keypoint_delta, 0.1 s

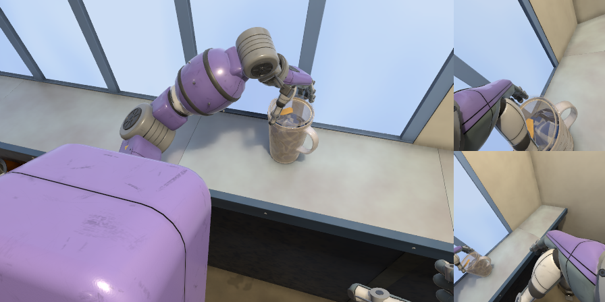R 171 336 86, -35 66 66, 94 27 23, 96, tips 15 -12 123, 21 106 124, 4 106 125, -13 107 122. L 134 504 531, 1 100 2, -80 2 -60, 96, tips 15 15 122, 21 -109 123, 4 -109 123, -13 -104 122. Camera 677, -4 78 63, 100 5 0

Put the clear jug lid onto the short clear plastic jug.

R500500500 L500509500503499503496500498t500495502i500506502r500500500
